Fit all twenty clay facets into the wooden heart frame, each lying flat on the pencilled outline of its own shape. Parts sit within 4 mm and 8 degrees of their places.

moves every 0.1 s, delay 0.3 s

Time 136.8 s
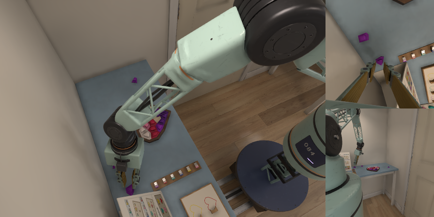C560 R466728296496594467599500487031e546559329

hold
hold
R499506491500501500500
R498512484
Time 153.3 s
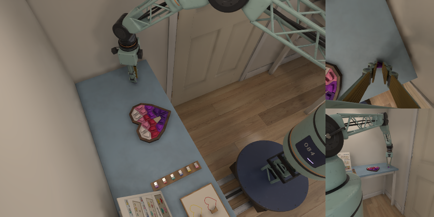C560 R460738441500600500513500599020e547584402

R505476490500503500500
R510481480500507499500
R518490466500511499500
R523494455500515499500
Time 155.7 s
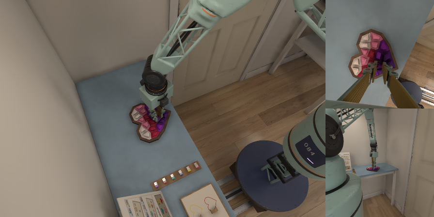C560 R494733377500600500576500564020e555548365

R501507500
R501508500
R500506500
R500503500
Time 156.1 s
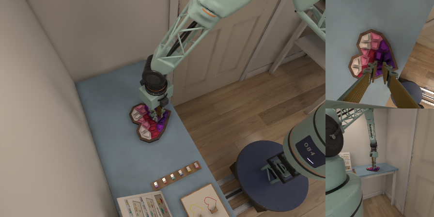C560 R493734377500600500576500564020e554549366

hold
R500501500
hold
R500501500500500500510
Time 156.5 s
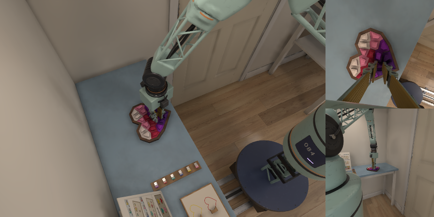C560 R494736377500600500576500564020e553550366

R500501500500500500505
hold
hold
hold
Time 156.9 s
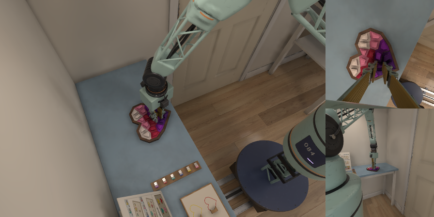C560 R494736377500600500576500564030e553550366

hold
R500498500
R500489500
R499479500
R494473500
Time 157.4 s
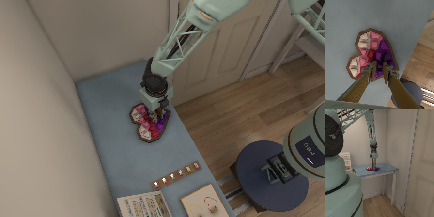C560 R494736377500600500576500564025e553550366

R488472500500500500540
R481465501500500499540
R477458501500500499540
R480465501500500499540
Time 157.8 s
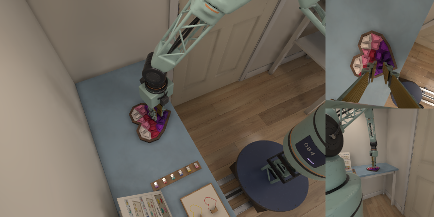C560 R492727377499600500576500564025e558544365

R486479501500500500540
R493491501500500500540
R498497500500500500540
R500501500500500500540
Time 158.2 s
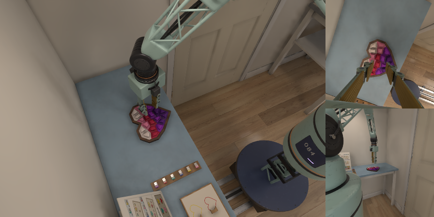C560 R483711378500600500576500564063e561539363

R500501500500500500540
R500500500500500501540
R500500500500500500540
R501500500500500500534
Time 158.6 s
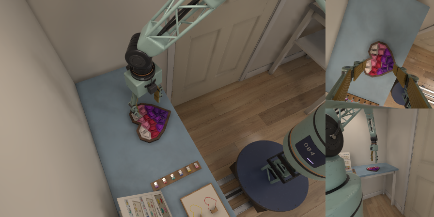C560 R482710378500600500577499564120e561539363

hold
R500500500
hold
hold
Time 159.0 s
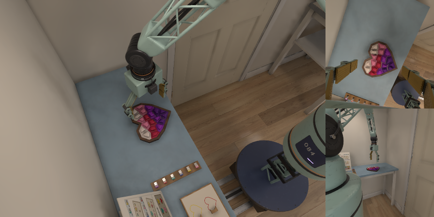C560 R482710378500600500576500564175e561539363

hold
hold
hold
hold
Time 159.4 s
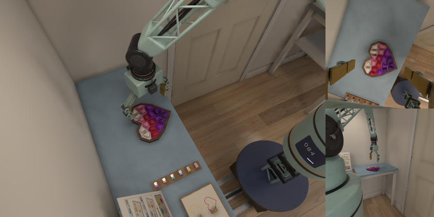C560 R482710378500600500576500564176e561539363

hold
hold
hold
hold
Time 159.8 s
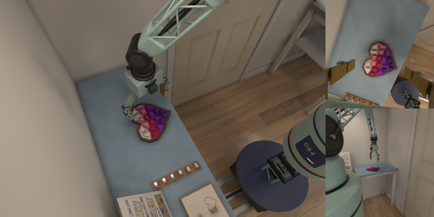C560 R482710378500600500576500564176e561539363

done
